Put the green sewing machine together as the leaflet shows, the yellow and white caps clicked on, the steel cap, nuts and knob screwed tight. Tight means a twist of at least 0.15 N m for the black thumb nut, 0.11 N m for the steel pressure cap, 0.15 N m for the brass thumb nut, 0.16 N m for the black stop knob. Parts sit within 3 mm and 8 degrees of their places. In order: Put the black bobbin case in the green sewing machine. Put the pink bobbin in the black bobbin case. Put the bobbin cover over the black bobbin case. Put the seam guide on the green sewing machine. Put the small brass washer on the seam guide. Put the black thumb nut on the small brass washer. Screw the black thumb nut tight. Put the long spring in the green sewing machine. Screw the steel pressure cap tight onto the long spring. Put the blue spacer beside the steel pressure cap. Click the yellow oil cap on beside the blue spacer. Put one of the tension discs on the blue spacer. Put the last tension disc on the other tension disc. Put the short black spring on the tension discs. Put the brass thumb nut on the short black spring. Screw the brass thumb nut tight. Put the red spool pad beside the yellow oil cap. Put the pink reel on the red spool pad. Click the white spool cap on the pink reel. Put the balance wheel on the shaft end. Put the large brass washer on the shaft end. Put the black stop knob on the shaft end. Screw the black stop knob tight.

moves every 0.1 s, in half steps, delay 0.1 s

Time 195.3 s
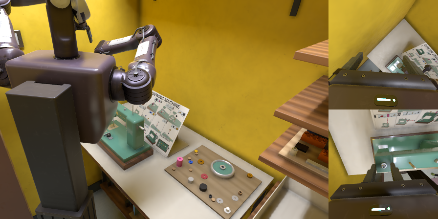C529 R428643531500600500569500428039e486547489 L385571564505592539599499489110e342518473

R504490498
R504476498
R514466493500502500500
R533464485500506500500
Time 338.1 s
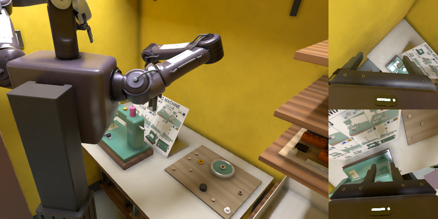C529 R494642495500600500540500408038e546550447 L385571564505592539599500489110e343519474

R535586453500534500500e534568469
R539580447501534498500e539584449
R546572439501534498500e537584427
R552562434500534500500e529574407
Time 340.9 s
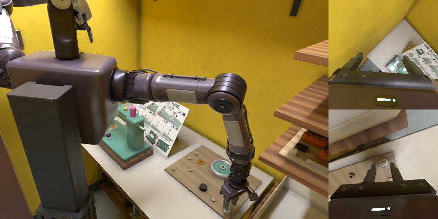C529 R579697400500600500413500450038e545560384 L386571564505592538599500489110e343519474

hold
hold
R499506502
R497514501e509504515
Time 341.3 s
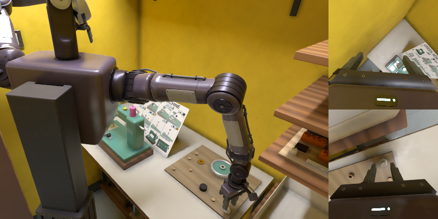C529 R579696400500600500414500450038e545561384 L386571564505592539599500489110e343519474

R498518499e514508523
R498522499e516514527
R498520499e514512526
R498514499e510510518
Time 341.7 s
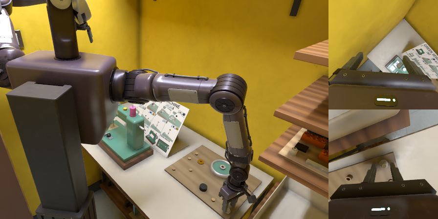C529 R579701400500600500414500450038e548563388 L386571564505592539599500489110e343519474

R498506496e505504510
hold
hold
hold
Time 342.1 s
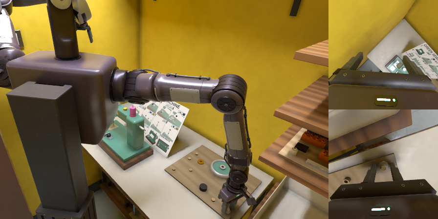C529 R579703400500600500414500450038e549564390 L386571564505592539599500489110e343519474

hold
hold
R498498499501500498462
hold
hold
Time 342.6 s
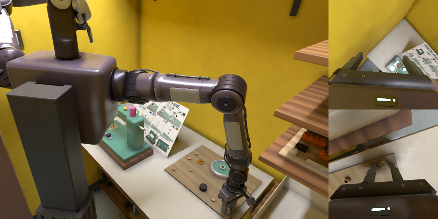C529 R579703400500600500414500450038e549563390 L386571564505592539599500489110e343519474

hold
hold
hold
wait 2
R498492499
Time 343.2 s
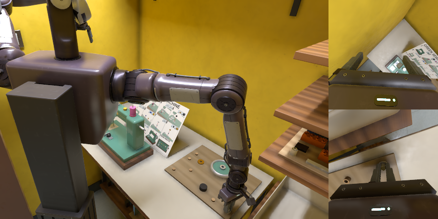C529 R579703400501600500414501450013e549563390 L386571564505592539599500489110e343519474

R498478499
R493456503500498500500
R485434512499494502500
R469432530499486502500
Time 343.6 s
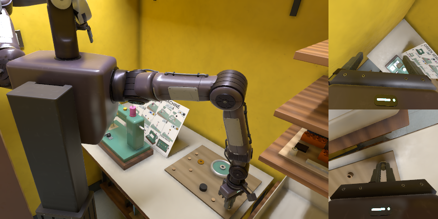C529 R578694402500600500415500448013e546556386 L386571564504592539599500489110e343519474

R451446554502478501500e479464484
R439462570502472501500e488478492
R434474577500468500500e498488503
R433480578500468500500e505496510
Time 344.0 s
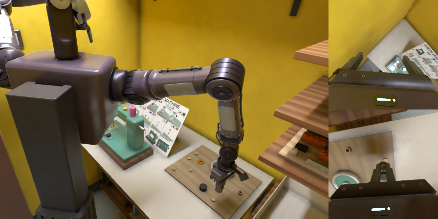C529 R566685416500600500427500432013e543550385 L385571564505592539599500489110e343519474

R432482577500468500500e509504515
R432480577500468500500e513508518
R432480577500468500500e516516520
R432480577500468500500
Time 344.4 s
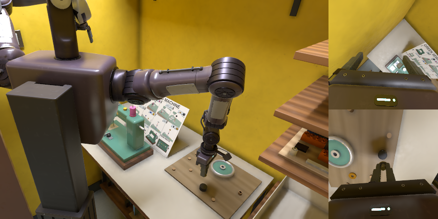C529 R553681432500600500444500417013e544551387 L386571564505592539599500489110e343519474

R432480577500468500500
R431480579500468500500
R431480579502468501500
R432480577502468501500
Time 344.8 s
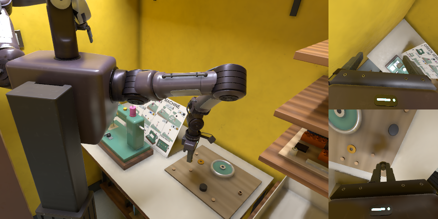C529 R538677449500600500466500406013e549556394 L386571564505592539599500489110e343519474

R433478576500468500500
R432478577500468500500
R432480577500468500500
R432478577500468500500
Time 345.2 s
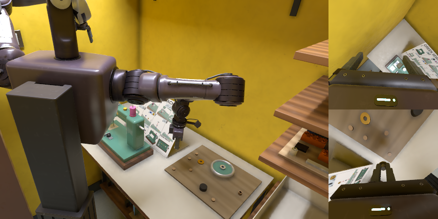C529 R523672467500600501490501400013e555568406 L386571564505592539599500489110e343519474

R431476575498468499500
R436474566500470500500
R444474554500476500500e489532583
R450476544500478500500e489496581
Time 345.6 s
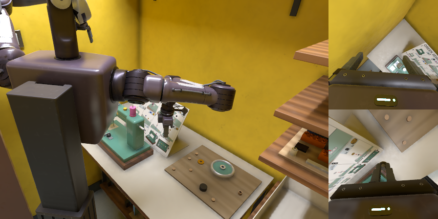C529 R509667483499600500514500401013e555583426 L386571564505592538599500489110e343519474

R453472544500476500500e483480582
R445462548500472500500e476468589
R437452550500470500500e471452593
R435438546501468498500e465442584
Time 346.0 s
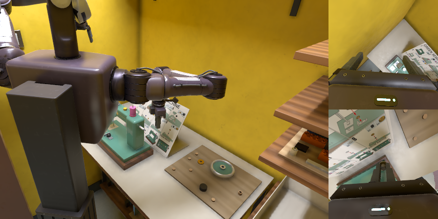C529 R496659495500600500536500407013e550577449 L386571564505592539599500489110e343519474

R435426535501468498500e461434572
R436418518500470500500e463426555
R436416504501472503500e461418539
R435416490502474501500e459412526
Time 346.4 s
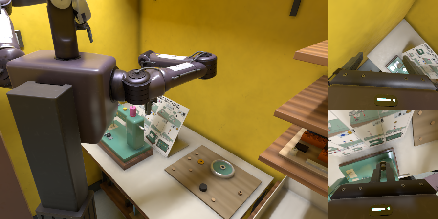C529 R482642500500600500556500417013e542560461 L385571564505592538599499489110e343519473

R437420476500478500500e457410515
R442432465500482500500e458412502
R448446462499486502500e465422492
R463468469499492502500e473448494
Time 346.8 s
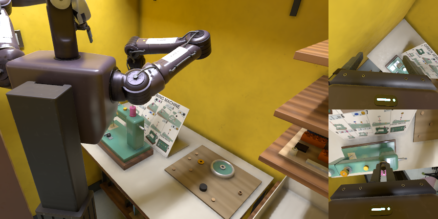C529 R470628495501600501567500426013e535545462 L385571564505592539599499489110e343519474

R480488480e484476499
R492502490e490488501
R499508497e493494500
hold
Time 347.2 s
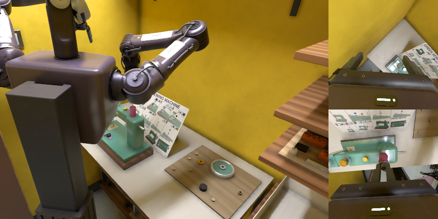C529 R466626491500600500569500427013e531537461 L385571564505592539599499489110e343519474

hold
hold
hold
R499504497
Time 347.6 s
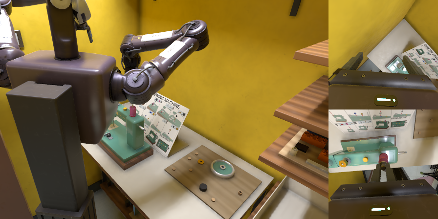C529 R466627491500600500569500427013e531537460 L385571564505592539599499489110e343519474

R499510497
R499512497
R499510497
R499510497
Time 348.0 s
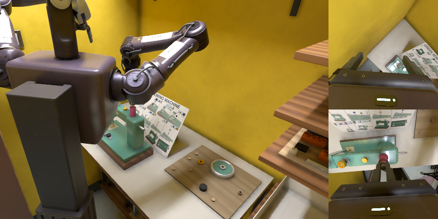C529 R466629491500600500569500427013e531538462 L385571564505592539599499489110e343519474

R499512497
R499510497
hold
hold
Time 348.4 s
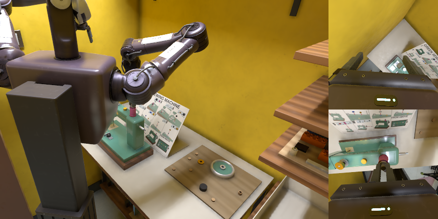C529 R466631491500600500569500427013e531539462 L385571564505592539599499489110e343519474

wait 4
R498498496
hold
hold
hold
R498502496
R498506496
R499510497
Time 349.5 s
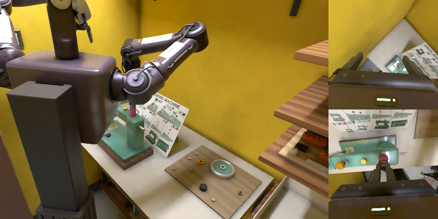C529 R466631491500600500569500427013e531539463 L385571564505592539599499489110e343519474

R499514497
R499516497
R499520497
R499522497
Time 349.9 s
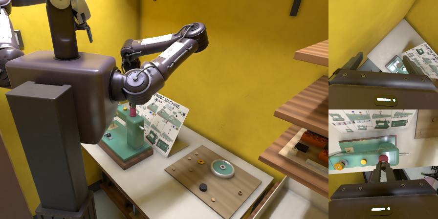C529 R466632491500600501568500427013e531539463 L385571564505592539599499489110e343519474

hold
hold
hold
R498512496
R498504496
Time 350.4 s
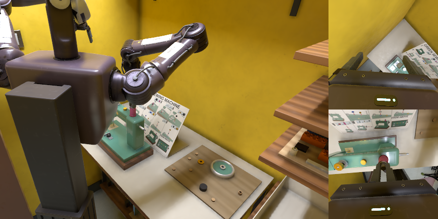C529 R466632491500600501569500427013e531539463 L385571564505592539599499489110e343519474

R498500496
R498496496
hold
hold
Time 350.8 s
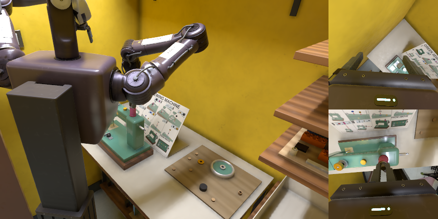C529 R466632491500600500569500427013e531539463 L385571564505592538599500489110e343519474

hold
hold
R498496496500500500529
hold
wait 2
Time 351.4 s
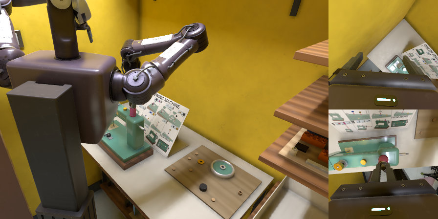C529 R466632491500600500569500427021e531539463 L385571564505592539599499489110e343519473

hold
hold
R501492498
R501478498
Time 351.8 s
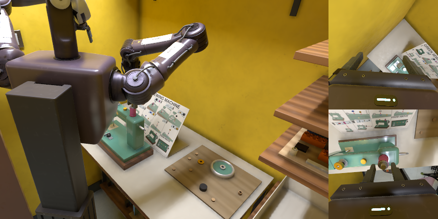C529 R466631491500600500569500427042e531539463 L385571564505592539599499489110e343519474

R504464498
R510456499500504500500e503478476
R528468504500510500500e508474465
R555496511500520500500e524496463
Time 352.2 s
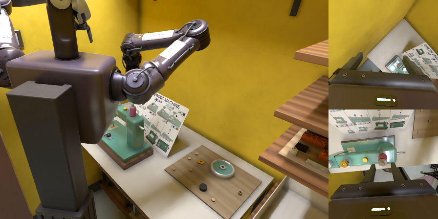C529 R468624491500600500567500426042e532536459 L385571564505592539599499489110e343519474

R572524513500528500500e537524469
R579546510500534500500e541540476
R574564502501536498500
R561580494501534498500
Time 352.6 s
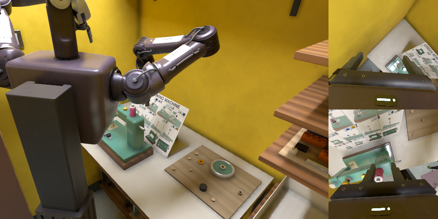C529 R484631494500600500549500413042e539540451 L385571564505592539599499489110e343519474

R549590486500532500500
R543592480500532500500
R547586478501534498500e533566478
R558578476501536498500e537580460
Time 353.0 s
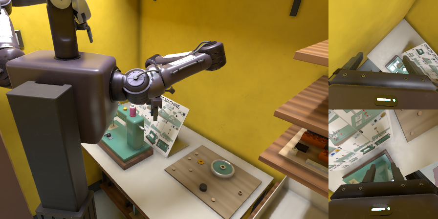C529 R495651491500600500525500403042e547552448 L385571564505592539599499489110e343519474

R570566471500536500500e538580437
R580556468500536500500e530568424
R584546466501536498500e523556420
R587538468501536498500e512542418
